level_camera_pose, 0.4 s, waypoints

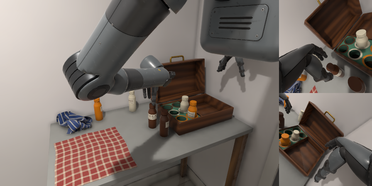R 451 267 853, 0 100 0, -56 0 83, 96, tips 17 -13 122, 29 106 124, 6 107 125, -18 107 121. L 52 374 785, 1 100 1, 7 0 -100, 58, tips 17 -9 123, 27 -84 125, 6 -84 124, -16 -84 121. Camera 537, -1 40 92, 100 3 0
R613567463500600500444500583096t500500500i500500500m500500500r500500500 L513594446501600501507500400058t500500500i500500500m500500500r500500500

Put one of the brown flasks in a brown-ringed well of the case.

L513595446501600500507500400054t500496500i500501499m500503500r500503500
